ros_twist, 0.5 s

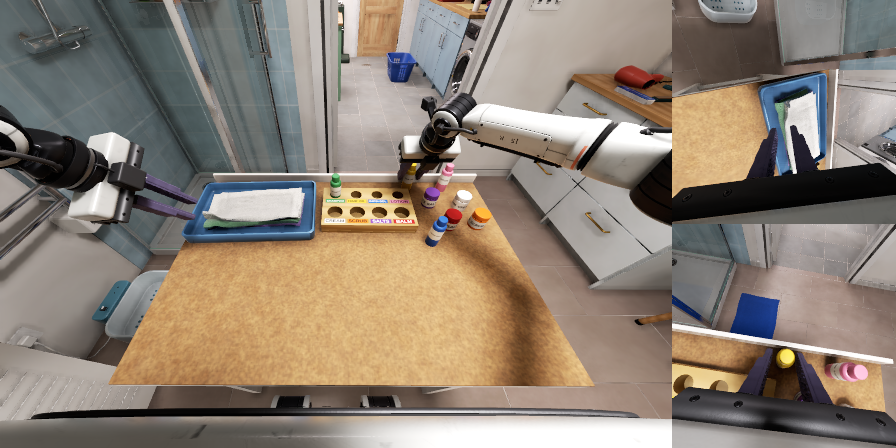R 694 -222 54, 47 0 -88, 1 -100 0, 43. L 479 314 132, 43 -21 -88, 90 2 43, 24. Base. Head 0 50. Camera 147 0 474, 64 0 -76, 0 -100 0

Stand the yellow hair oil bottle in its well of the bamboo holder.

right_twist: {linear: {x: 0.000, y: 0.000, z: 0.000}, angular: {x: 0.00, y: 0.00, z: 0.00}}
right_gripper: {position: 0.037}
left_twist: {linear: {x: 0.000, y: 0.000, z: 0.000}, angular: {x: 0.00, y: 0.00, z: 0.00}}
left_gripper: {position: 0.024}
cmd_vel: {linear: {x: 0.000, y: 0.000}, angular: {z: 0.000}}
head: {pan: 0.00, tilt: 0.00}
